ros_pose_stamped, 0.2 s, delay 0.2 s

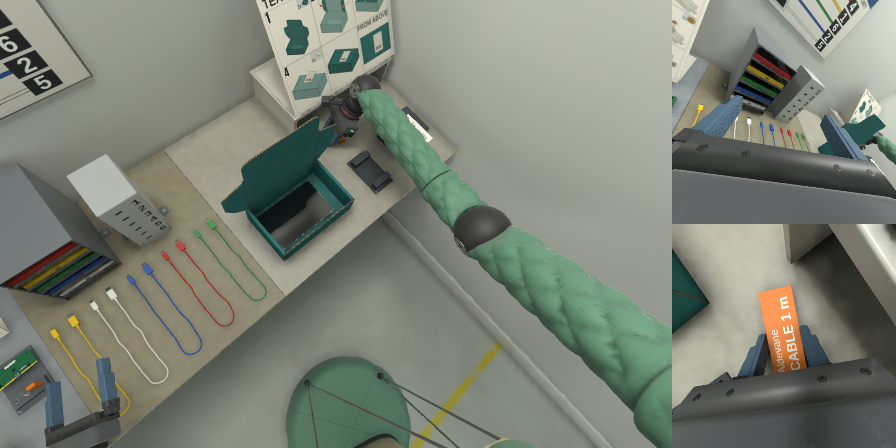R 947 -225 19, 4 42 -91, 100 -8 0, 44. L 509 492 219, 99 -5 -9, -1 -91 42, 110. Base. Camera 411 127 956, 25 -25 -93, -40 -91 14
right_pose: {position: {x: 0.9467, y: -0.2247, z: 0.0194}, orientation: {x: -0.718, y: -0.662, z: -0.158, w: 0.145}}
right_gripper: {position: 0.0438}
left_pose: {position: {x: 0.5094, y: 0.4923, z: 0.2192}, orientation: {x: 0.724, y: 0.142, z: 0.655, w: 0.162}}
left_gripper: {position: 0.1100}
base: {forward: 0.0000, left: 0.0000, turn_left: 0.000}

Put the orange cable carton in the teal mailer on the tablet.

right_pose: {position: {x: 0.9459, y: -0.2291, z: 0.0382}, orientation: {x: -0.717, y: -0.663, z: -0.160, w: 0.145}}
right_gripper: {position: 0.0346}
left_pose: {position: {x: 0.5109, y: 0.4880, z: 0.2244}, orientation: {x: 0.707, y: 0.161, z: 0.651, w: 0.225}}
left_gripper: {position: 0.1060}
